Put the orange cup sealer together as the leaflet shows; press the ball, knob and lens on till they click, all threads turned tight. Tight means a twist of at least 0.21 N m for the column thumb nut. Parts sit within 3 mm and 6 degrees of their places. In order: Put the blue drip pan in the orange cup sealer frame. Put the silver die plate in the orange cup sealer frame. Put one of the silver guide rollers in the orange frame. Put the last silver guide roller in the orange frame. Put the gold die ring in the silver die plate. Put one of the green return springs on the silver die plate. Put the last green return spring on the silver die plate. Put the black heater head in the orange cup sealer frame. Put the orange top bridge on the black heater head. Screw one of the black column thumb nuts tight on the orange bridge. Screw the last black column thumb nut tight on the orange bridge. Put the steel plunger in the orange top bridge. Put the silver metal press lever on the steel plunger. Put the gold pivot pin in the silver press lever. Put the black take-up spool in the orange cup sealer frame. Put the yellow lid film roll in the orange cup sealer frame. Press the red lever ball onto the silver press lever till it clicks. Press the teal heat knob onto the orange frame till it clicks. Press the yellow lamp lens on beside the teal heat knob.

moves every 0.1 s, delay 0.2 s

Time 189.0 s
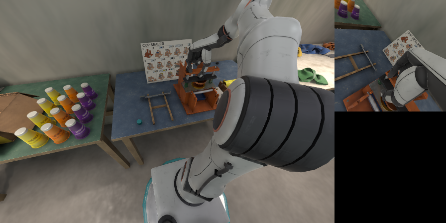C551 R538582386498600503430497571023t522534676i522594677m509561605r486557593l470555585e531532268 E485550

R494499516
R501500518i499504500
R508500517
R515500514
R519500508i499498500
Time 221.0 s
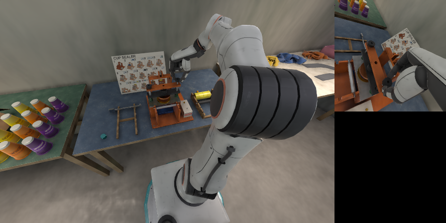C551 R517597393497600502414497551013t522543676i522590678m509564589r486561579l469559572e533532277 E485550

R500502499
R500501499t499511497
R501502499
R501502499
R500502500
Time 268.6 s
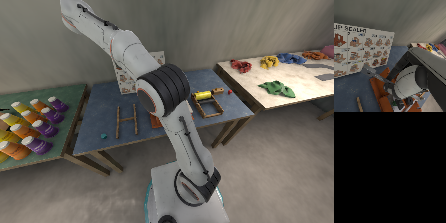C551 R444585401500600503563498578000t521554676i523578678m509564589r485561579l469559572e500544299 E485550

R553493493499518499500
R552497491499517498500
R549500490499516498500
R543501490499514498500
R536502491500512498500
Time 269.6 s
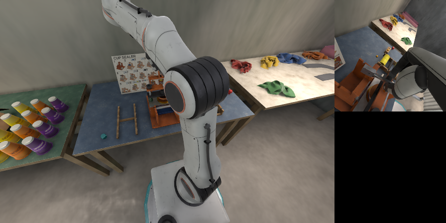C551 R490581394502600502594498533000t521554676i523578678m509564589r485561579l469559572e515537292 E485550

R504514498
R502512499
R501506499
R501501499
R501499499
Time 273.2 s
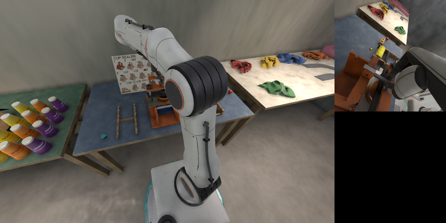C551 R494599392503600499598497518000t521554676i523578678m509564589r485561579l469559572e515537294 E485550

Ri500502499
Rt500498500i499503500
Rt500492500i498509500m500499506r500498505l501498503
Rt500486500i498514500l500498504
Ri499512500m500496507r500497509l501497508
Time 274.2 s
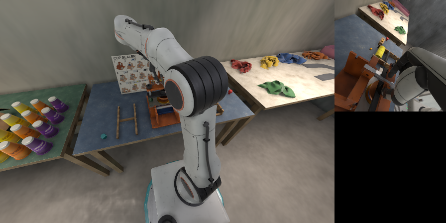C551 R494599392503600499598497518020t521537676i521596678m509561601r486558589l469556580e515537294 E485550

R501496499r500499502l500500502
R501490499
R501485499m500500501l501499501
R501482499
R503481501499499500500l501500501
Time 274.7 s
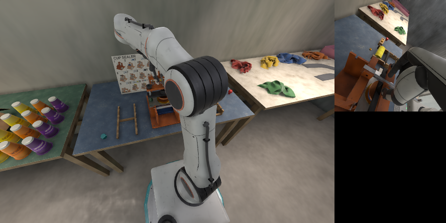C551 R494597392503600499598497518021t521537676i522597678m509562605r486557594l469556584e515537294 E485550

R508483504498498499500
R514488508498497499500
R518491510498497499500
R523493512498496498500
R527496514497496498500
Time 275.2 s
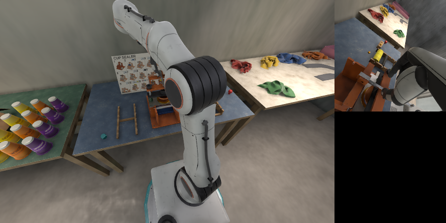C551 R497588394504600497598497521021t521537676i522597678m509562605r486557594l470556585e515538295 E485550

R532499516497495498500
R539502519496494498500
R543506520496493497500
R545511522496492497500
R545516521496492497500
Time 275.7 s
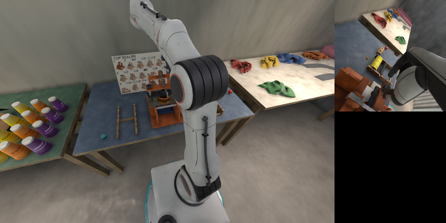C551 R513587402508599491595496530021t521537676i522597678m509562605r486557594l470556585e518538299 E485550

R545521519496492496500
R543524518496491496500
R541527517496491496500
R541529516496491496500
R540530516496492496500
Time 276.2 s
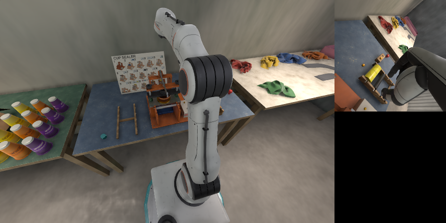C551 R538597413515597482589494545021t521537676i522597678m509562605r486557594l470556585e523540305 E485550

R540531516496492496500
R539531517496491496500
R540531518496491497500
R540530518497492497500
R541528519497493497500
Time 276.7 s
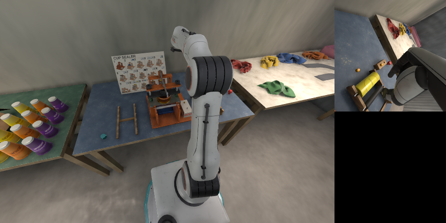C551 R562615423526593474579495561021t521537676i522597678m509562605r486557594l470556585e529545314 E485550

R540526521497493497500
R540524522497493497500
R542522523497493497500
R539520520498493497500
R534520515499494497500
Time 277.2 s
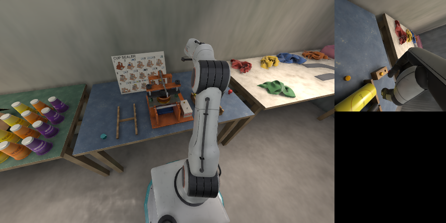C551 R585629435534589469571498571021t521537676i522597678m509562605r486557594l470556585e537556327 E485550

R526519507500496498500
R515518499
R507513496
hold
R499499499
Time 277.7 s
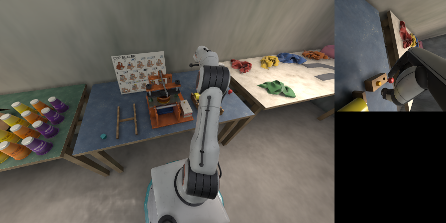C551 R600640439538587468566499575021t521537676i522597678m509562605r486557594l470556585e542560331 E485550

hold
hold
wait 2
R499499499
R498499499
hold
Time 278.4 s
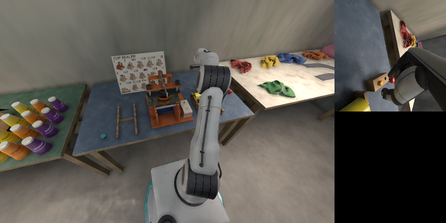C551 R600641439539587469565498576021t521537676i522597678m509562605r486557594l470556585e542560331 E485550

hold
hold
R503504499t500505500i500494500
R506510498i500490500
R508514497500500499500t500504500i500495500
R508513497500500499500t500504500i500495500
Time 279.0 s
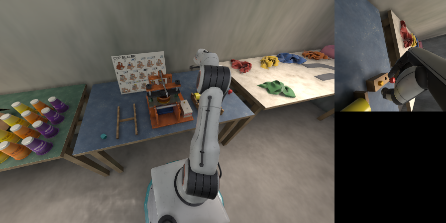C551 R600642439539587469565498576017t521540676i522594678m509562605r486557594l470556585e542560331 E485550

R507512497
R506510497t500504500i500498500
R504508497t500503499i500496499m500500499r500500499l500500499
R502505498t500501500i500500499m499500500r501500500l500499500
R501502499i500501500m499500500r500500501
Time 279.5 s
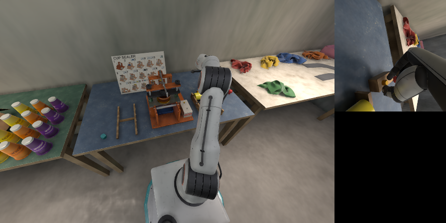C551 R604649438539587469565497576007t521545676i522587678m509562606r486557594l470556585e543562332 E485550

Rm500500501r500500501
hold
Rl500501500
Rt500502500i500498500
Rt500504500i500495500m500500499
Rt500505500l501500500
Rt500501500i500498500
Rt501504499i501496499m500500499r500500499l501500499
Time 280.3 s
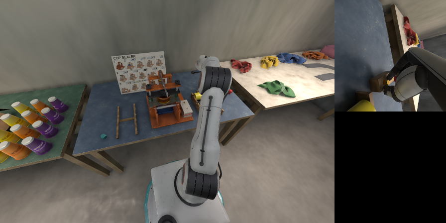C551 R605650438539587469565497576004t521548677i522584678m509562606r486557594l469556585e544562333 E485550

Rt501508497i501492497m500500496r500500496l500500496
Rt501509497i501491497m500500495l501500496
R499496499t501505498i501495498m500500495r500500496l501501496
R499492499t501504499i500497499m500500496r500500496l501501496
R500486499m500500496r500500496
R500481499m500500496r500501496l500501497
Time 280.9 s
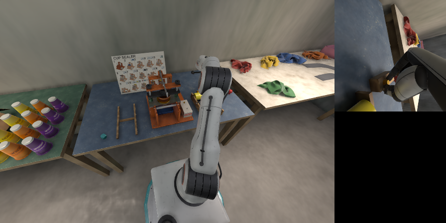C551 R605650438539586469565497576003t521548676i522583678m509562600r486557590l470556581e544562332 E485550

R500477499m500500496
R499476499
R499478499r499502499
R499480499500500501500
R494482497501498505500
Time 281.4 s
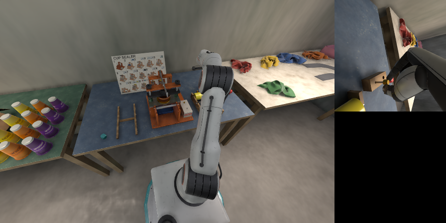C551 R605641438540587469565497576003t521548676i522583678m509563594r486557585l470558576e543559330 E485550

R488484495502496509500
R483485493502495511500i501496499r500501499
R480484492503495511500t501506499i501495499m500500498r500501498l500500499
R476481491503494513500t501507498i501493498m500501497r500501497l500501498
R473478490504494515500t501508498i501492497m500501497r500501497l500501497
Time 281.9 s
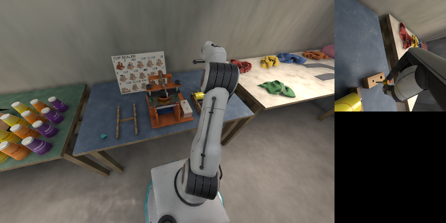C551 R598631436530592474560503580003t521548676i523583678m509563594r486559584l470558576e543552322 E485550

R471476490504493517500t501509498i501491497m500501497r500501497
R471477490504493517500t501510497i502490497
R472477490504493518500r499501499l500501499
R473478490504493518500m500500499
R472478491504492518500i501490497
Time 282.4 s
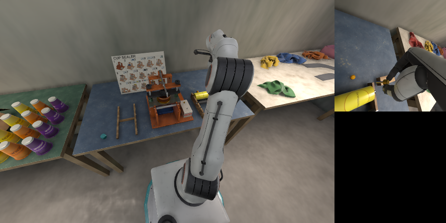C551 R584621433509598482549511587003t521549676i523583678m509564590r486560580l469559573e542545313 E485550

R473479490504492518500
R474480491504493518500
R474480491504493518500
R474481491503492518500
R474482491503492518500
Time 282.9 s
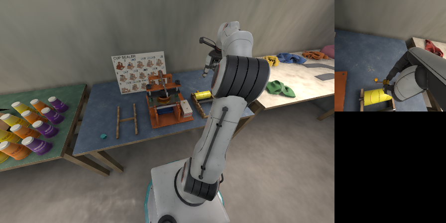C551 R567610429481598489531517594003t521549676i523583678m509564589r485561580l468560572e543541304 E485550

R474483492504493518500
R473484492504493518500
R473486491503493518500
R472487491503492518500
R472489492504492518500
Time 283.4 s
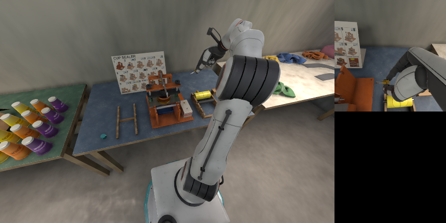C551 R552601425454588490511517598003t521549676i523583678m509564589r485561580l468560572e545539301 E485550

R471492492504492518500
R470495491503493518500
R467499491503493518500
R465504491504492518500
R463508491504492517500
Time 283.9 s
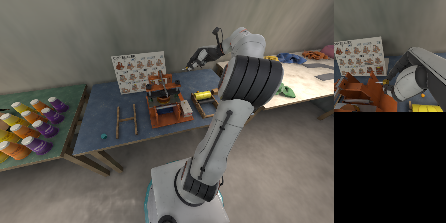C551 R535595420430571487493510599003t521549676i523583678m509564589r485561580l468560572e545539300 E485550

R463511490502494514500
R465511490501496510500
R473507492
R482504494
R490502496
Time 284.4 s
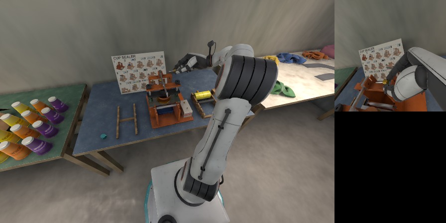C551 R514598416416552482479500598003t521549676i523583678m509564589r485561580l468560572e544540302 E485550

Rt501506499i501493498
Rt500503500i500496499m500500501l501499501
Rt500503499m500499502r500500502l501499502
Rm500499503r500499502
Rt501504499m500499503r500499502l501499502
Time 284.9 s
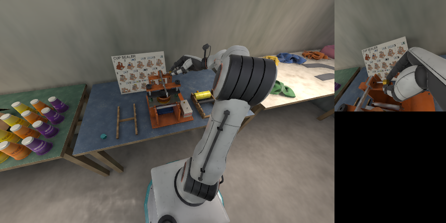C551 R509599414416550481479500598004t521548677i523583678m509564589r485561580l468560572e542539301 E485550

R499499499
R498499498
R497499498501500499500
R496499498
R496499497500499499500
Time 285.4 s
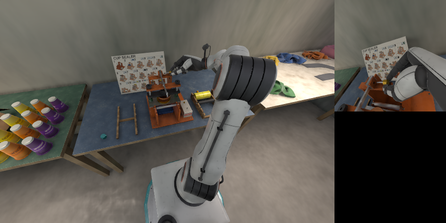C551 R509599414416551481479500598003t521548676i522583678m510563593r486560582l469558575e542539300 E485550

R496499497500499499500
R497498498
R498499499
R498499499
R498499498
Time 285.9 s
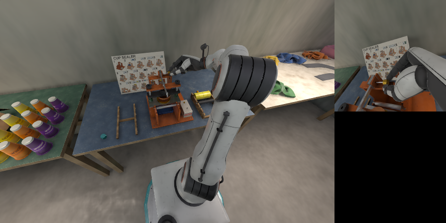C551 R507599413417552481478500598003t521548676i522583678m510563593r486560583l469558575e541538300 E485550

R498499498
R498499498
R497499498
R497499498
R497500499
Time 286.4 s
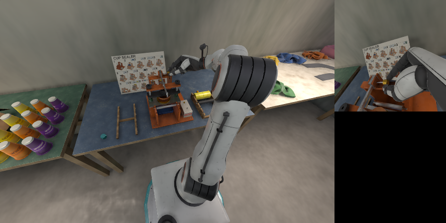C551 R506599413417552481478500598003t521548676i522583678m510563593r486560583l469558575e541538299 E485550

R497499499
R498499498
hold
R500499499
hold
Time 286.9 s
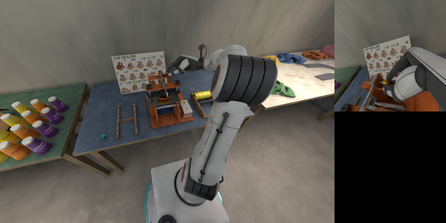C551 R504599413417552481478500598003t521548676i522583678m510563593r486560583l469558575e541538299 E485550

hold
R499499499
R497499498
R496499498
R496499498
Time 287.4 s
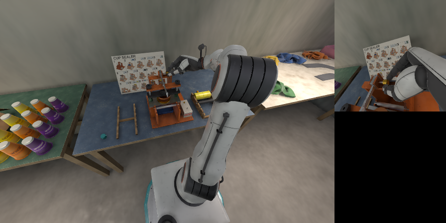C551 R504599413417552481478500598003t521548676i522583678m510563593r486560583l469558575e540538298 E485550

R496499498
R495499498
R495500498
R496500497
R496499497t500504499m500500501r500500501
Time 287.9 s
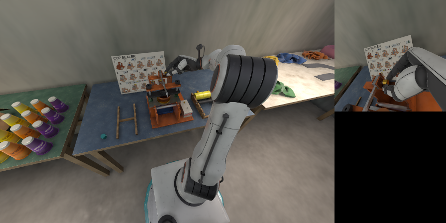C551 R501599412417552481478500597003t521548676i522583678m510563593r486560583l469558575e540538298 E485550

R496498498
R496499498
R496499498
R496499498
R496499498
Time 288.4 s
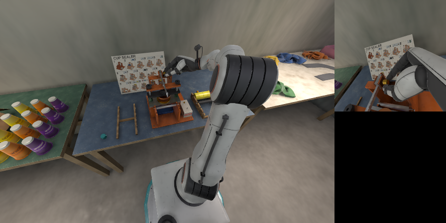C551 R499599411417552481478500598003t521548676i522583678m510563593r486560583l469558575e539537297 E485550

R496499498
hold
Rt501505498i501495498r500500499
Rt501506498i501493498m500501498r500501498l501500499
Rt501508498m500501497r500501497l500501498
Rt501509498i501492497
Rt501504499i501496499m500500499r500500499
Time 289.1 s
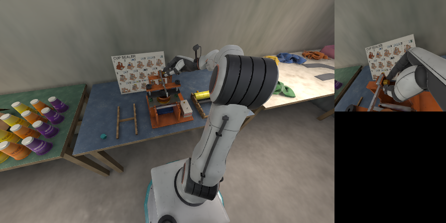C551 R498599411417552481478500598003t520548676i522583678m510563592r486560582l469558575e538537296 E485550

Rt500499500i500501500m500499502r500500502l501499501
hold
Rt501498500i500502500r500500501
Rt501498500i500502500l500500501
Rt500497500i499503500
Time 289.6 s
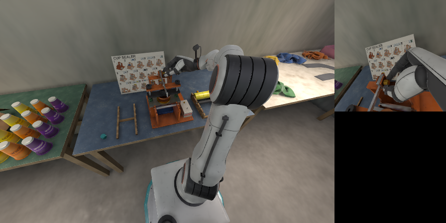C551 R498599411417552481478500598005t520547676i522584678m510563593r486560582l469558574e538537296 E485550

Rt500492500i499509500m500500503r500498504l501498503
Rt501490500i499512500m499501505r500497505l501498504
Rm499500506r500499503l501498504
Rm499501505r500500503l501498504
Rm500500503r500500503l501499503
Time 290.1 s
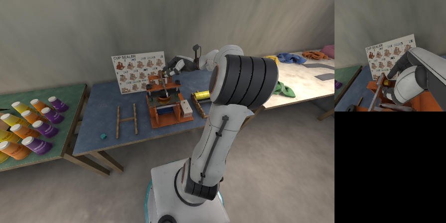C551 R498599411417552481478500598018t520539676i522594678m510563596r486558586l469556578e538537296 E485550

Rm500500503r500500503l501500503
R503497500m500500503r500500503
R508494501m500500503r500500503l500501502
R513491502
R516489503m500499502r500499502l500501501
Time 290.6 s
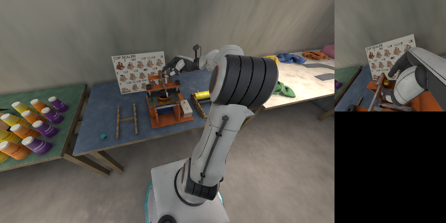C551 R499599411417552481478500598024t521535676i522599678m509563603r486558591l470555583e539537296 E485550

R519489503501500498500
R520490503502501496500
R522493501503501495500
R527496500503501494500
R532501498504501492500
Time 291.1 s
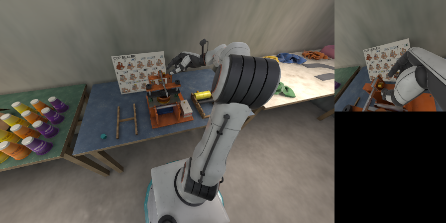C551 R508594413419556483479499598024t521535676i522599678m509562605r486557594l470556584e541537297 E485550

R537505496505501489500
R540511492506501487500
R543518488507501485500
R543524485508501483500
R541527483508501482500
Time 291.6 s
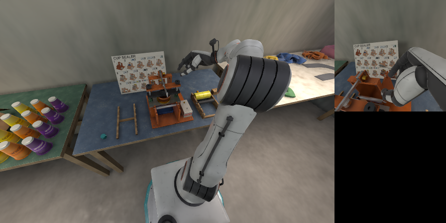C551 R526597412429569490481495598024t521535676i522599678m509562605r486557594l470556584e543537294 E485550

R539530481508502482500
R537531481508502482500
R537532482508502482500
R536532484508501483500
R536533485507501483500
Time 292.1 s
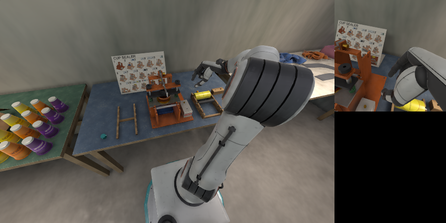C551 R550614404454589504481485597024t521535676i522599678m509562605r486557594l470556584e541534285 E485550

R534532487507502484500
R532528489506502486500
R529524491505501487500
R522521495504501489500
R515522498503501492500
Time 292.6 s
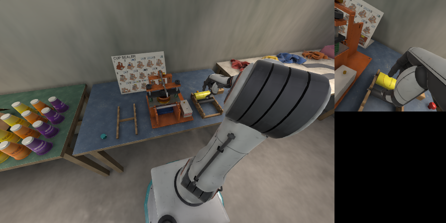C551 R571631398481596518479478595024t521535676i522598678m509562605r486557594l470556584e540533280 E485550

R507521501502501495500
R502520504
R499514504
R499507501500500499500
hold
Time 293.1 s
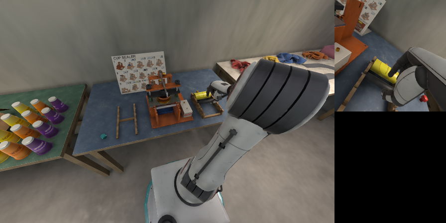C551 R579643398493597523477476594024t521535676i522598678m509562605r486557594l470556584e543534283 E485550

R499499499
hold
hold
R498504502
R496510505
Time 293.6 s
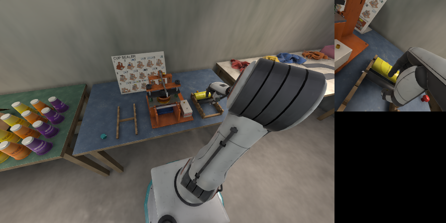C551 R579645398494597523477476594024t521535676i522598678m509562605r486557594l470556584e544534284 E485550

R496514507
R496514506
R496512505
R497511503
R498508502
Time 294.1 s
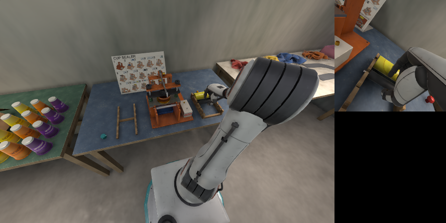C551 R577651401494597523477476594024t521535676i522598678m509562605r486557594l470556584e546535287 E485550

R499506502
hold
R500500500
hold
hold
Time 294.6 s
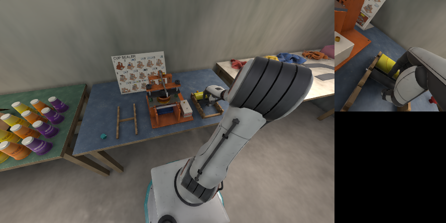C551 R577654402494597523477476594024t521535676i522598678m509562605r486557594l470556584e547536290 E485550

Rt500501500i500498500
Rt500504500i500495500
hold
Ri500495500
Rt500503501i500495500
Ri500495500
Rt500504500i500495500
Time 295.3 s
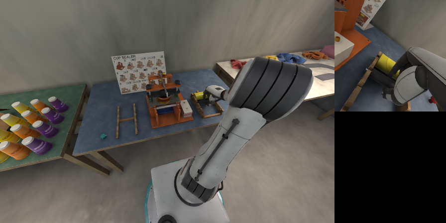C551 R577654402494597523477476594017t521539676i522594678m509562605r486557594l470556584e547536290 E485550

Rt500506500i500495500
Ri500497500
Rt500505498i500494498r500500499
Rt501510496i502489496m500500496r500500496l500500497
Rt501515495i502485495l501501496
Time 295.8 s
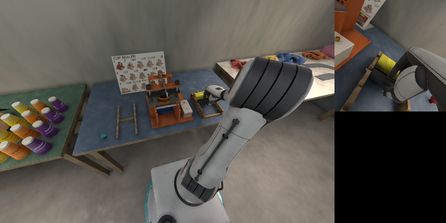C551 R577654402494597523477476594011t521543677i522588679m509562605r486557594l470556584e547536290 E485550

Rm500500495r500500496
R500496499m500500495r500500496l501501496
R500493499r500500496
R500487500m500500496r500501496l500501497
R499483500m500500496r500501496l500501497
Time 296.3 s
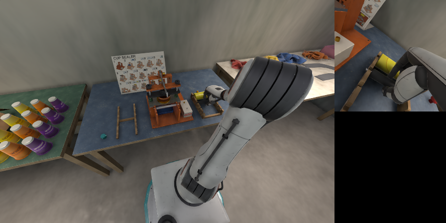C551 R577654402494597523477476594010t521543676i522586678m509562598r486557587l470557579e547536290 E485550

R499481498
R500482496501499500500m500500496r499501496l500501497
R502485490502499500500
R504489484503500501500m500501496r499502498l500501498
R504491480504500502500
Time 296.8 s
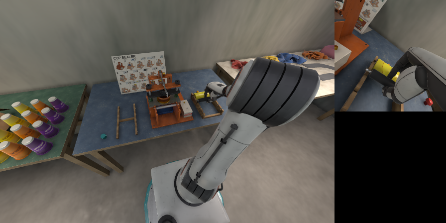C551 R577646402494597524477475594010t521543676i522586678m510563593r486558582l470558575e544535286 E485550

R505491478505500501500
R506489475507500502500r500502499
R507488472509500503500
R507487473508499503500
R506488478506499502500
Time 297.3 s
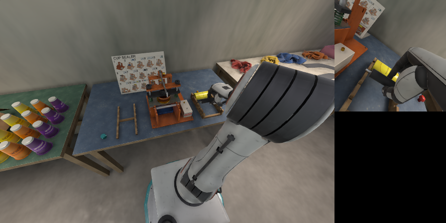C551 R579640391492594533477466591011t521543676i522586678m510564589r486560580l469559573e540533277 E485550

R503493488
R500498496500500501500
hold
hold
hold
